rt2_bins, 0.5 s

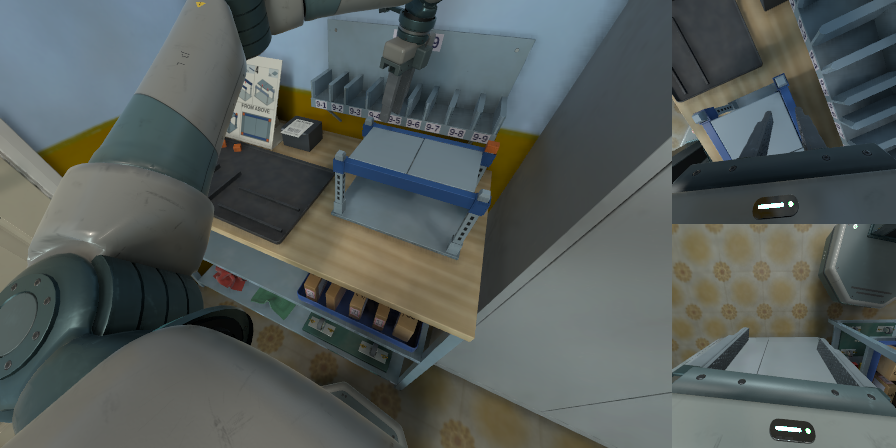R 360 -495 785, 0 0 -100, 0 100 0, 128. L 723 287 1025, 8 15 -99, 99 -12 6, 42. Base. Head 34 49. Camera 119 43 1318, 54 37 -75, 56 -83 0

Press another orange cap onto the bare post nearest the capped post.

0 128 128 128 128 128 128 0 107 220 113 144 125 102 171 128 128 128 128 128
